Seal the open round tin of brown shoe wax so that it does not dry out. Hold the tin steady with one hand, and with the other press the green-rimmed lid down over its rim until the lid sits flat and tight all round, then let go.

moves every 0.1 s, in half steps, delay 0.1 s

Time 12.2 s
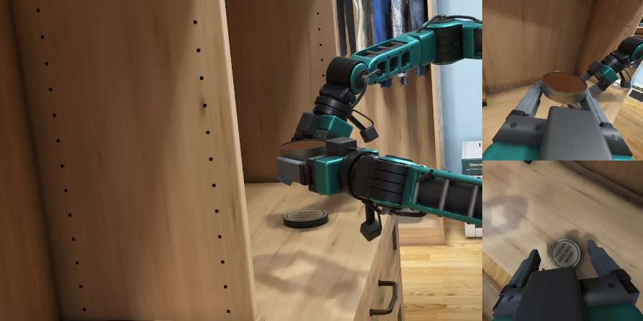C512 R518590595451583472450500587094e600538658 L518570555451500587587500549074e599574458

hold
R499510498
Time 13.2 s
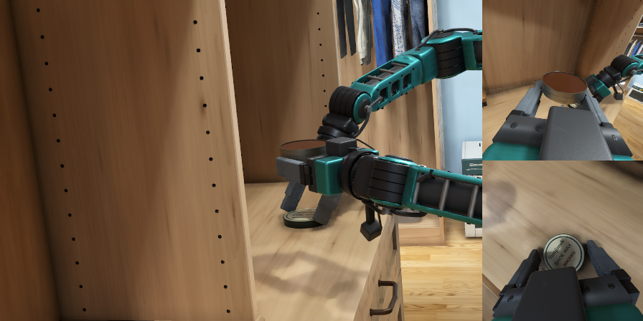C512 R518604594451583472450500587094e599545657 L518570555451500587587500549074e599574458

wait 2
R500498500500500500466
hold
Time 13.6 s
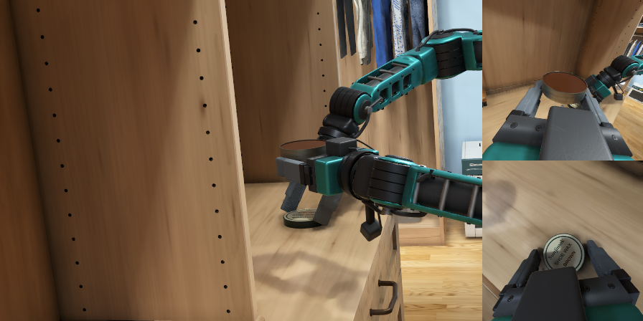C512 R518604594451583472450500587094e599545657 L518570555451500587587500549074e599574458

hold
hold
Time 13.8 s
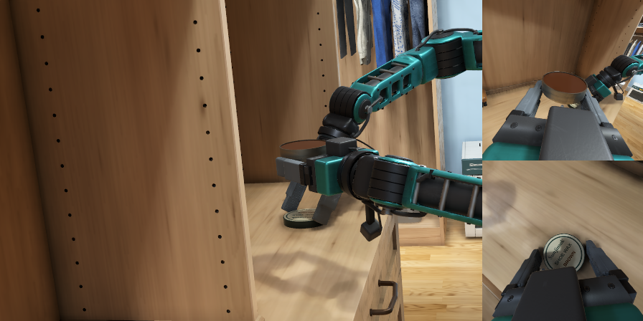C512 R518604594451583472450500587081e599545657 L518570555451500587587500549074e599574458

hold
hold
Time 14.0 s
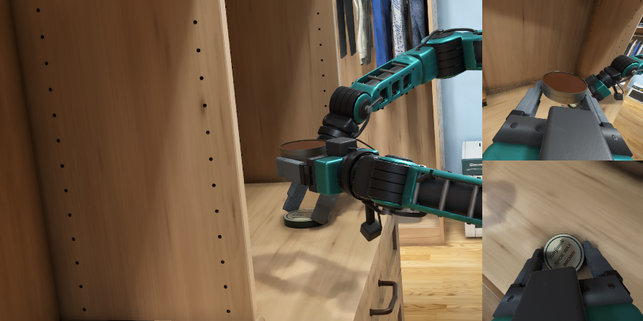C512 R518604594451583472450500587080e599545657 L518570555451500587587500549074e599574458

R500492500
R500478500
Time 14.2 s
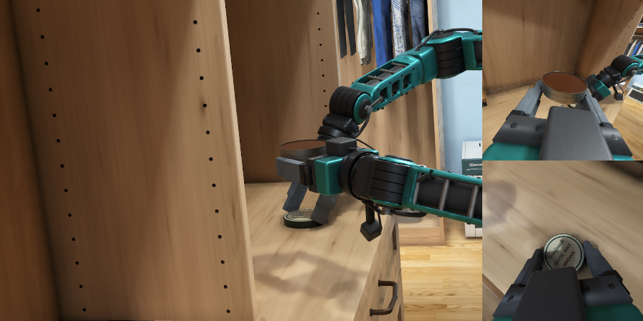C512 R518603594451583472450500587080e599544657 L518570555451500587587500549074e599574458

R500456500
R499430496
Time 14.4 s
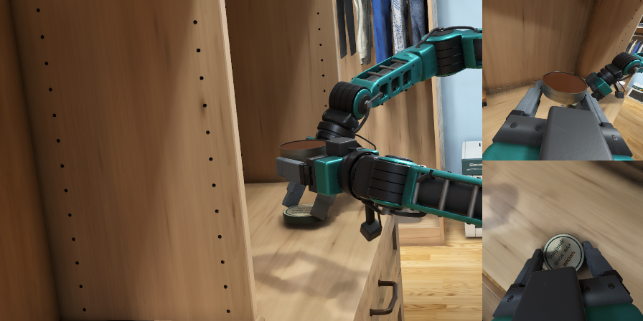C512 R518598594451583472451500587080e599542658 L518570555451500587587500549074e599574458

R501414487
R500408477499500502500
